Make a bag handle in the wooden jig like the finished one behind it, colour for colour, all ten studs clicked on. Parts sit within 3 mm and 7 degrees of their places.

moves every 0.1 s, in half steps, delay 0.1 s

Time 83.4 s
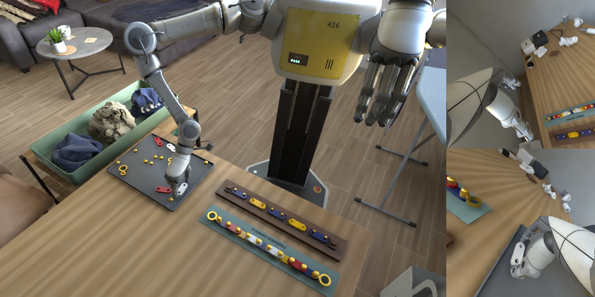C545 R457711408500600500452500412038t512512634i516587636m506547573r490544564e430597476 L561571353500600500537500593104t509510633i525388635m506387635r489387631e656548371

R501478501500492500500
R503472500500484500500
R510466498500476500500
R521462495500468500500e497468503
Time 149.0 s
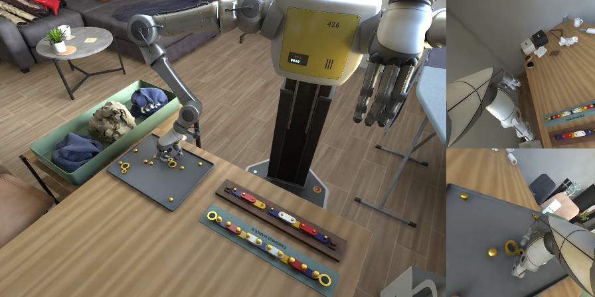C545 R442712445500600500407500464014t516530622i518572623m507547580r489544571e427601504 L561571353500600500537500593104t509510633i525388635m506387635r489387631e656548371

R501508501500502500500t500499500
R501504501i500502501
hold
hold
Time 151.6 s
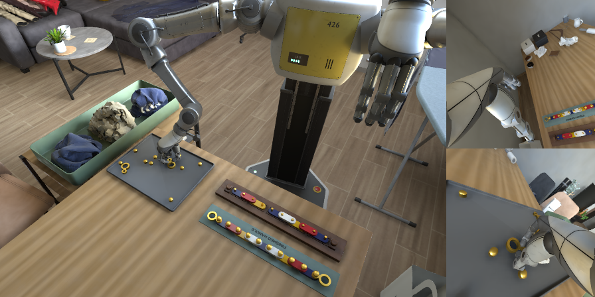C545 R442714445500600499406499465001t518540622i518567623m507547570r489545562e427603503 L561571353500600500537500593104t509510633i525388635m506387635r489387631e656548371

Rt501515493
Rt501515494r499502499
R504496501t501515494
R506490503t501515494
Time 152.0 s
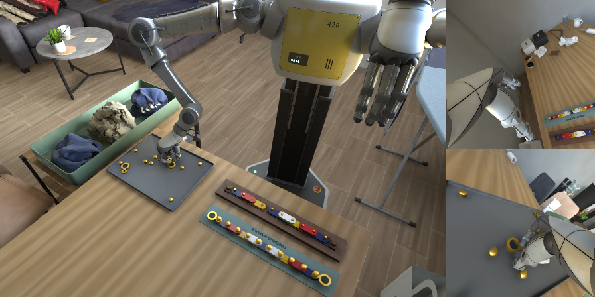C545 R442714445500600499406499465001t518540622i518567623m507548568r489546560e427603503 L561571353500600500537500593104t509510633i525388635m506387635r489387631e656548371

R503480503500498500500t501513494i503486494
R503474500500494500500t500508497i501491497
R510466495500492500500t500507497i501493497
R517460491500492500500t500507497
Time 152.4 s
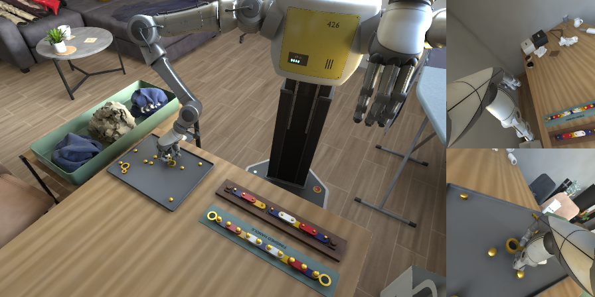C545 R442711445500600500407500463001t518540623i519566624m507548568r488547560e427600504 L561571353500600500537500593104t509510633i525388635m506387635r489387631e656548371

R530460485499492499500t501509496i502491496
R546464474499490499500t501511495i502489495e500496476
R559470462499490501500t501513495i502488495e500508459
R572476454500490500500t501514494i502487494e503524449
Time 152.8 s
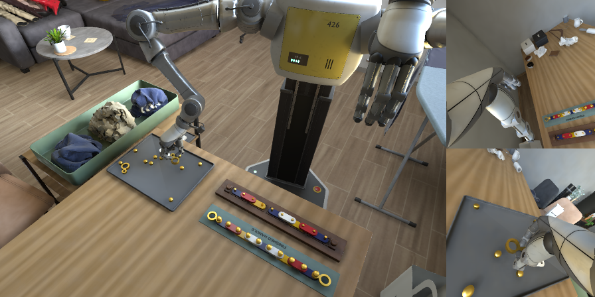C545 R448703441501600499410500457001t518540622i519566623m507548568r488547560e426597504 L561571353500600500537500593104t509510633i525388635m506387635r489387631e656548371

R583484448499492499500t501514494i502486494e507538439
R591490445499492499500t501515494e514546423
R594496442499490499500t501515494e522552414
R595498441499490499500t501510496i502491496e529554412
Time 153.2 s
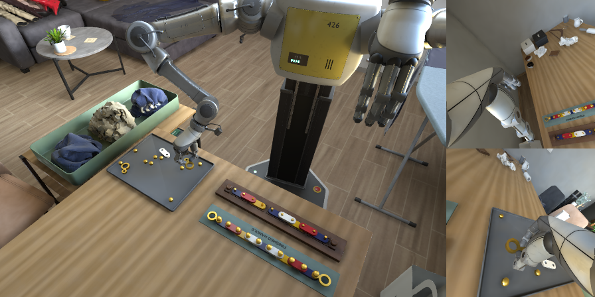C545 R464700430501600498413500451001t518540623i518566624m507548568r488547560e428604491 L561571353500600500537500593104t509510633i525388635m506387635r489387631e656548371

R594498442499492499500t500508496i501492496e534552412
R594498442499492499500t501510496i502490496e540546409
R594498442497490500500t501512495i502489495e546542409
R594498442497490500500t501513495i502488495e551540411
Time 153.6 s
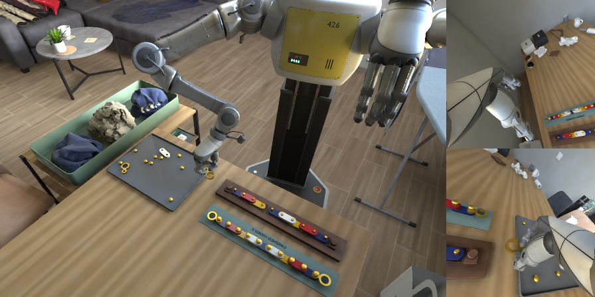C545 R484700417502600497416500446001t518540622i518566624m507548568r488547560e435615472 L561571353500600500537500593104t509510633i525388635m506387635r489387631e656548371

R594498442499490499500t501513494i502488494e556536415
R594498442499490499500t501515494i502487494e560534419
R592498444499490499500t501516493i503485493e565530424
R594498442499490499500t501516493e568526426
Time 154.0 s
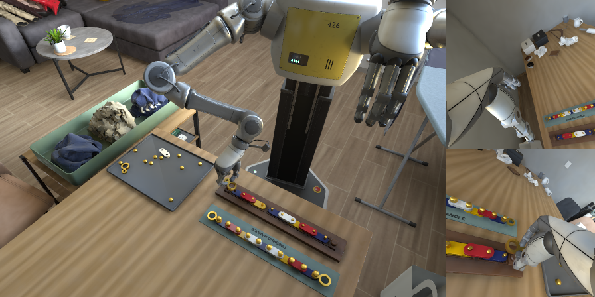C545 R504700404502600496420500440001t518540622i518566624m507548568r488547560e446623454 L561571353500600500537500593104t509510633i525388635m506387635r489387631e656548371

R591498442499492499500t501516493e570522429
R591496442499492499500t501516493e572516433
R592496444499490499500t501516493e575514439
R594496442499490499500t501516493e578512441
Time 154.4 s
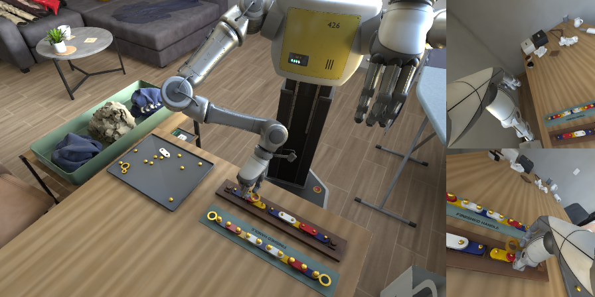C545 R524700392503600496424500435001t518540623i519566624m507548568r488547560e461628439 L561571352500600500537500593104t509510633i525388635m506387635r489387631e656548371

R592498444497490497500t501516493e580508446
R591498442497490497500t501516493e580504451
R591498442497490497500t501516493e582504455
R590498444497492497500t501516493e585502458
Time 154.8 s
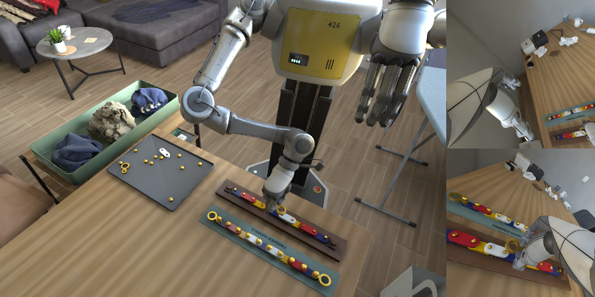C545 R544700379504600496429500429001t518540623i519566624m507548568r488547560e479630427 L561571352500600500537500593104t509510633i525388635m506387635r489387631e656548371

R590496444499492499500t501516493e586498462
R588498445499490499500t501516493e586496468
R583498448496490499500t501516493e581496474
R572500454496490499500t501516493e573496480
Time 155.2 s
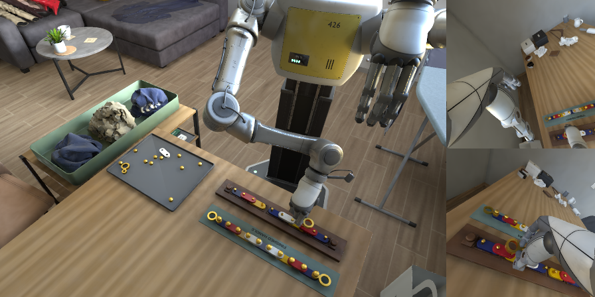C545 R563700366505600496434500425001t518540623i519566624m507548568r488547560e497630419 L561571352500600500537500593104t509510633i525388635m506387635r489387631e656548371

R559502462497490497500t501516493e559496486
R548504468497490497500t501516493e549498491
R534506477497492497500t501516493e537502496
R522508485497494497500t501516493e524502498
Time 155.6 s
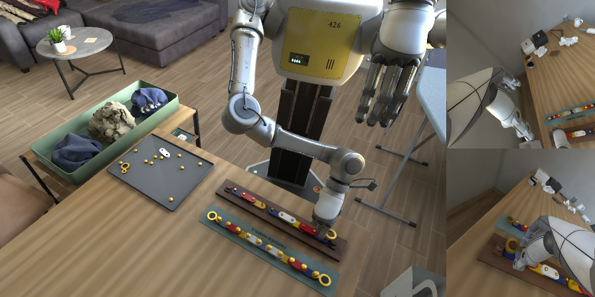C545 R577701357506600496439500421001t518540623i519566624m507548568r488547560e511629415 L561571352500600500537500593104t509510633i525388635m506387635r489387631e656548371

R508506494t501516493
R503500500t501516493
Rt501516493
Rt501516493
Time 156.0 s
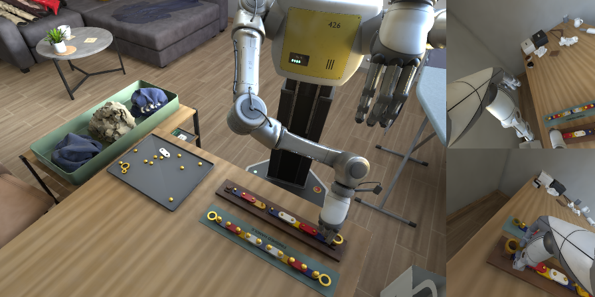C545 R581702355507600495441500419001t518540623i519566624m507548568r488547560e514629415 L561571352500600500537500593104t509510633i525388635m506387635r489387631e656548371

R497498503t501516493
Rt501516493
R497498503t501516493
R496500504t501516493
R496500504t501516493
Rt501516493
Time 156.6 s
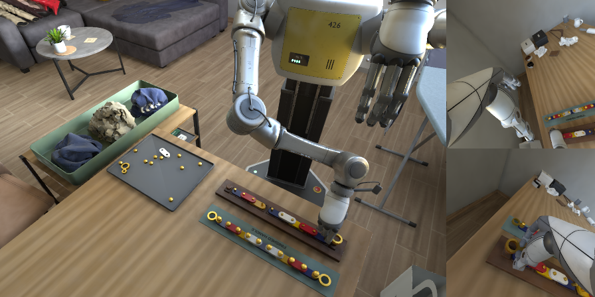C545 R580703355507600495441500419001t518540623i519566624m507548568r488547560e514629415 L561571352500600500537500593104t509510633i525388635m506387635r489387631e656548371

R497496503t501516493
Rt501516493
R499498501t502516493
R499504501t502516493
R497508500t502516493
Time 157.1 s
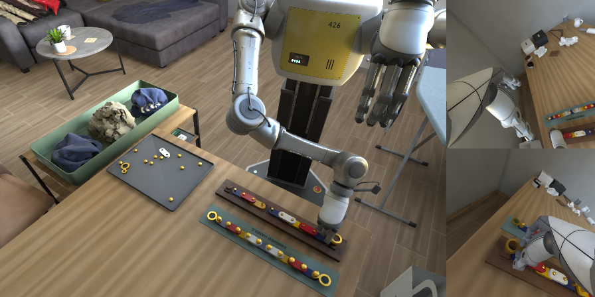C545 R580703355507600495441500419001t518540623i519566624m507548568r488547560e513629415 L561571352500600500537500593104t509510633i525388635m506387635r489387631e656548371

R499510501t502516493
R499508501t502516493
R499508501t502516493
R497508503t502516493
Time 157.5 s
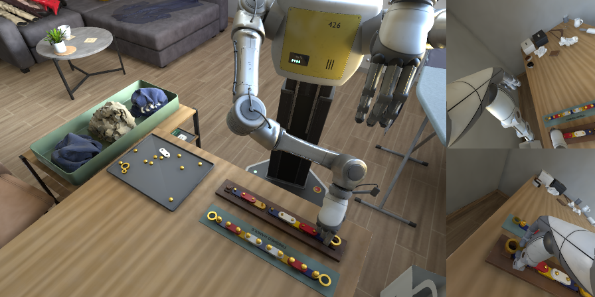C545 R580705355507600495441500419001t518540623i519566624m507548568r488547560e514630416 L561571352500600500537500593104t509510633i525388635m506387635r489387631e656548371

R499510504t502516493
R499512504t502516493
R499514501t502516493
R499510501t502516493
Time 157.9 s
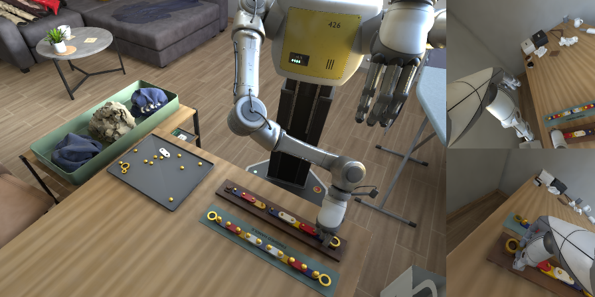C545 R580708355507600495441500419001t518540622i519566624m507548568r488547560e515632416 L561571352500600500537500593104t509510633i525388635m506387635r489387631e656548371

R499504501t502516493
Rt502516493
Rt502516493
Rt502516493
Rt501510496i501490496
Rt500502499i500498499
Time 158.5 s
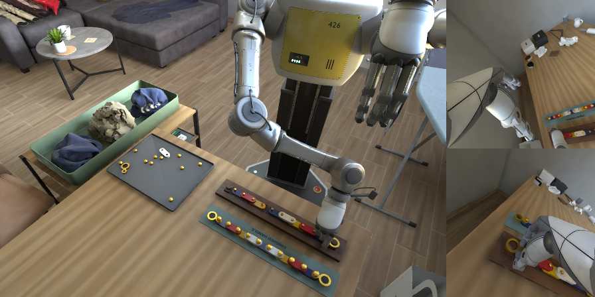C545 R580709355507600495441500419001t518540622i519566624m507548568r488547560e515633417 L561571352500600500537500593104t509510633i525388635m506387635r489387631e656548371

Rt500499500i500501500
hold
Rt500499500i500501500
Rt500499500i500501500
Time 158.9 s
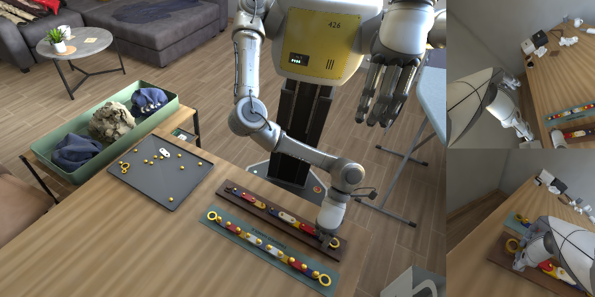C545 R580709355507600495441500419003t518538623i519567624m507548568r488547560e515633417 L561571352500600500537500593104t509510633i525388635m506387635r489387631e656548371

Rt500496500i500504500
Rt498491500i499507500m500499505r500498504
Ri499505500m500499506r501497507
Rt499495500i499502500m500500506r501497507
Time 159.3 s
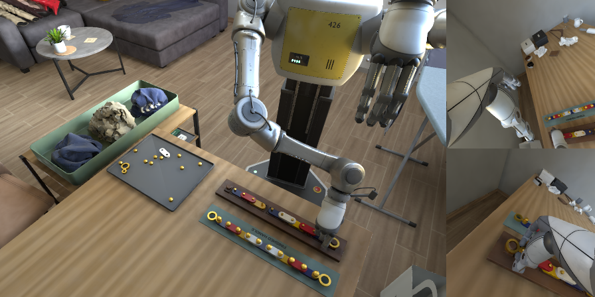C545 R580709355507600495441500419009t517535623i519571624m507548569r488546561e515633417 L561571352500600500537500593104t509510633i525388635m506387635r489387631e656548371

Ri500499500m500500507r500499506
Rm500500506r500500504
Rr500500503
Rm500500502r500500502
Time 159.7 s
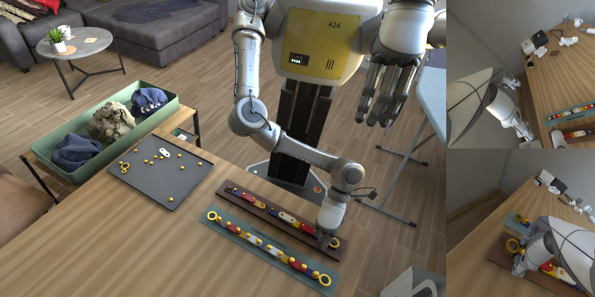C545 R580709355507600495441500419014t516530623i518572624m507547578r489544569e515633417 L561571352500600500537500593104t509510633i525388635m506387635r489387631e656548371

R499494504
R499484504
R497470503500502500500
R494458503500504500500e491478489
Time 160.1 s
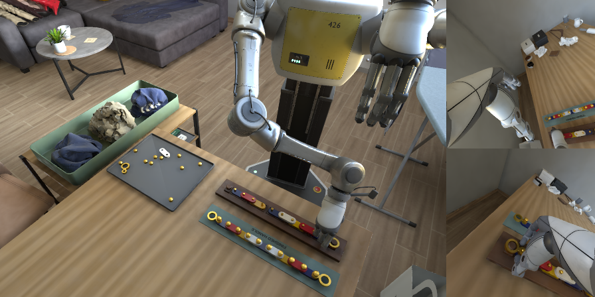C545 R580708355507600495441500419014t516530623i518572624m507547580r489544571e515632417 L561571352500600500537500593104t509510633i525388635m506387635r489387631e656548371

R485452508501506501500e484474488
R461456519501510501500e462482495
R436464528501512501500e439490504
R417474538501512501500e423494513
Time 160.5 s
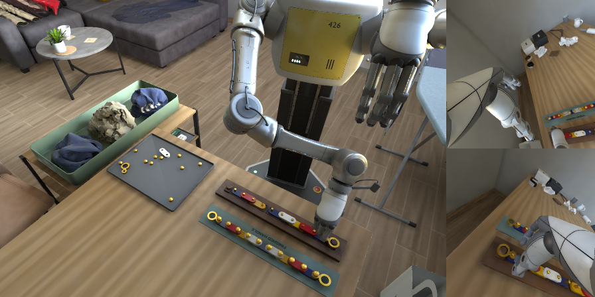C545 R576699356506600495438500422014t516530623i518572624m507547580r489544571e509628415 L561571352500600500537500593104t509510633i525388635m506387635r489387631e656548371

R404484542501512501500e416496521
R400494544501514501500e413498526
R399498546501514501500e414500532
R399500546501512501500e414500538
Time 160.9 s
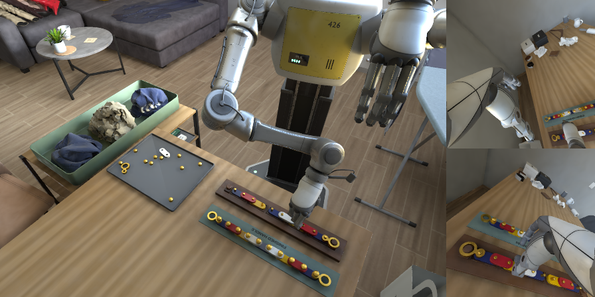C545 R557695365506600494431500428014t516530623i518572624m507547580r489544571e492627419 L561571353500600500537500593104t509510633i525388635m506387635r489387631e656548371

R397500547503512503500e415496542
R396500548503512503500e419496547
R396500546501512501500e419490550
R396500546501514501500e422488553
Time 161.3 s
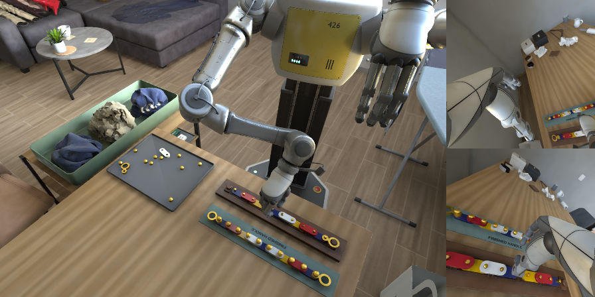C545 R533695375504600495424500435014t516530623i518572624m507547580r489544571e469626431 L561571352500600500537500593104t509510633i525388635m506387635r489387631e656548371

R397500547501514501500e425484556
R399500546501512501500e429484560
R400498544501512501500e432480562
R400498544501512501500e436476564
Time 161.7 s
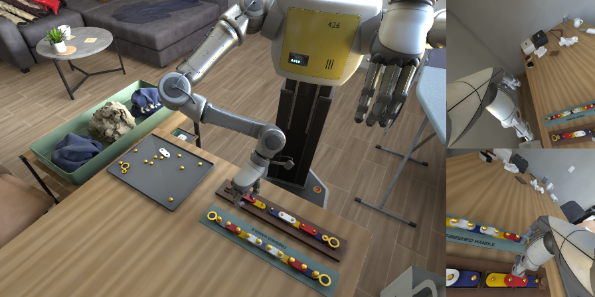C545 R513695383503600495419500442014t516530623i518572624m507547580r489544571e457623441 L561571353500600500537500593104t509510633i525388635m506387635r489387631e656548371

R399500546501512501500e439472566
R399500546501512501500e445474569
R399498546501512501500e449470570
R400498544501514501500e453468569
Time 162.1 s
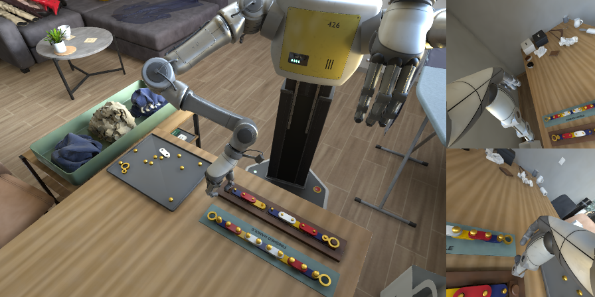C545 R492696393502600495414500449014t516530623i518572624m507547580r489544571e443618456 L561571353500600500537500593104t509510633i525388635m506387635r489387631e656548371

R400498544501514501500e458466570
R400498544501512501500e463466570
R400498544501512501500e466462569
R400500547501512501500e472462566
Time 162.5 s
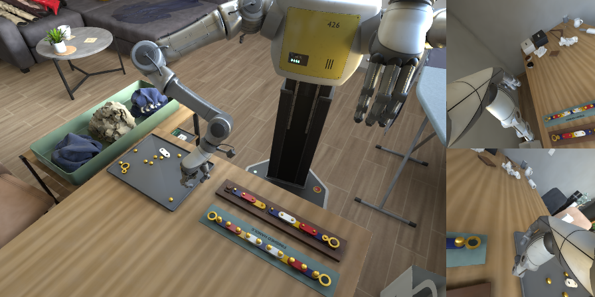C545 R470695402502600496410500457014t516530623i518572624m507547580r489544571e434611471 L561571353500600500537500593104t509510633i525388635m506387635r489387631e656548371

R399498546501512501500e476462565
R400496544501512501500e481462559
R400498544501512501500e486466557
R401498545501512501500e489466550
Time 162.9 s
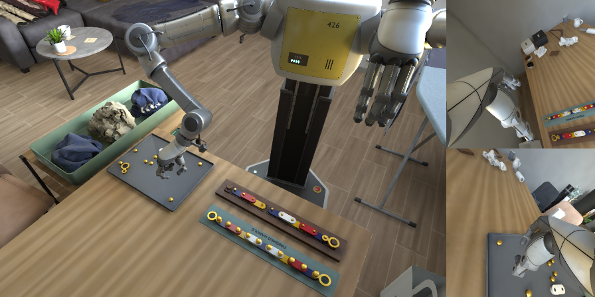C545 R448696411501600497406500465014t516530623i518572624m507547580r489544571e428602486 L561571353500600500537500593104t509510633i525388635m506387635r489387631e656548371

R401498545501512501500
R400496544501514501500
R400498544500514500500
R403500544500512500500
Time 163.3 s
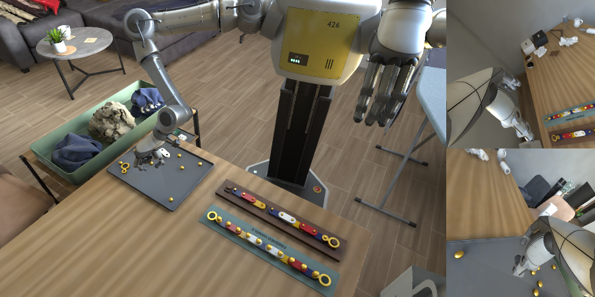C545 R427696421501600499403500474014t516530623i518572624m507547580r489544571e426595498 L561571353500600500537500593104t509510633i525388635m506387635r489387631e656548371

R406502544501512501500e498482523
R414508538500512503500e499488510
R425512532500512503500
R440520527501512501500
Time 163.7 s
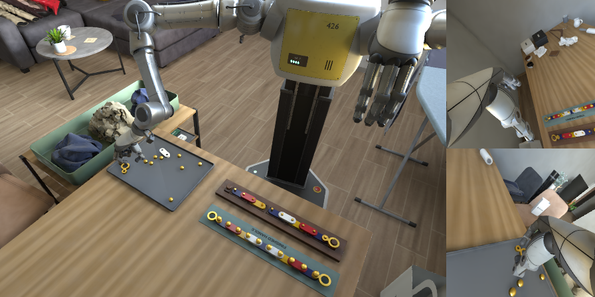C545 R406697430500600499401500483014t516530623i518572624m507547580r489544571e426591504 L561571353500600500537500593104t509510633i525388635m506387635r489387631e656549371

R458526522501512501500
R478526512501510501500
R490522505500508503500
hold
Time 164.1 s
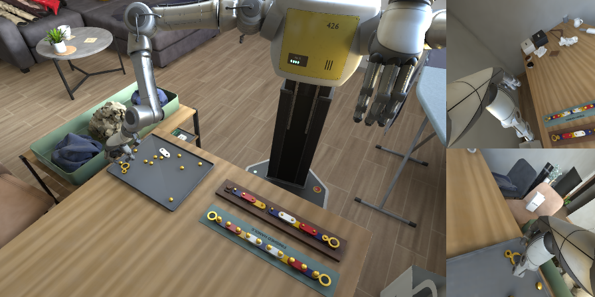C545 R396703434500600500400500491014t516530623i518572624m507547580r489544571e426593504 L561571353500600500537500593104t509510633i525388635m506387635r489387631e656548371

hold
R501496501500500500500
hold
hold
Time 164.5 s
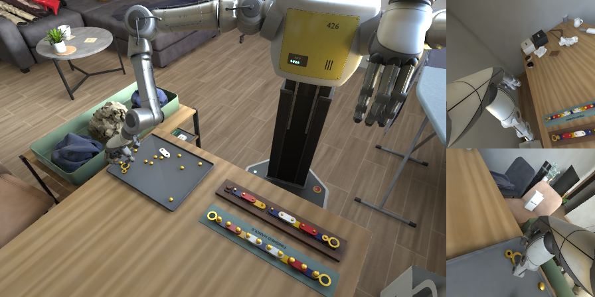C545 R395704434500600500400500493014t516530623i518572624m507547580r489544571e426595503 L561571353500600500537500593104t509510633i525388635m506387635r489387631e656548371

hold
hold
R506496500
R508496500
R506496500
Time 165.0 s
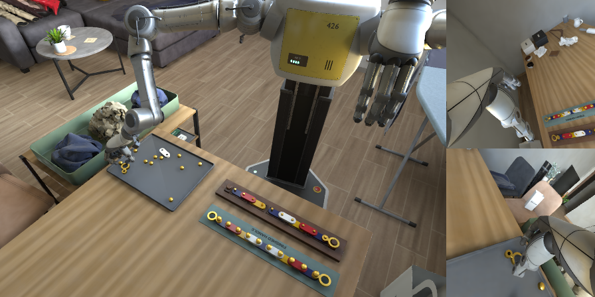C545 R396704434500600500400500493014t516530623i518572624m507547580r489544571e426595503 L561571353500600500537500593104t509510633i525388635m506387635r489387631e656548371

hold
hold
R503516500
R503534500
R503538500
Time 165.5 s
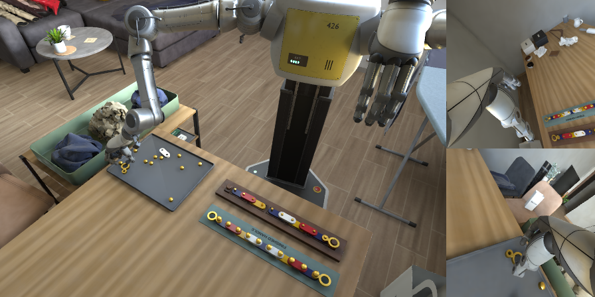C545 R396705434500600500400500493014t516530623i518572624m507547580r489544571e426596502 L561571353500600500537500593104t509510633i525388635m506387635r489387631e656548371

R503532500
R503522503
R504514501
R501510501
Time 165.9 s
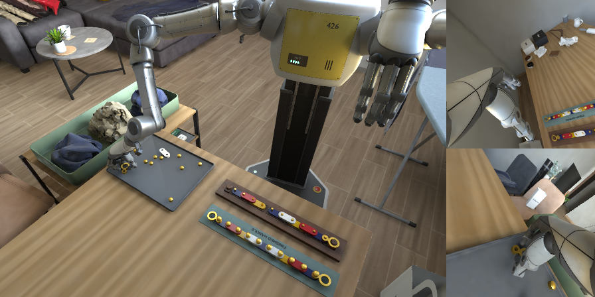C545 R396713433500600500400500493014t516530623i518572624m507547580r489544571e427601500 L561571353500600500537500593104t509510633i525388635m506387635r489387631e656548371

R501506501
hold
hold
Rt501502499i500499500
Rt501505500i500495501
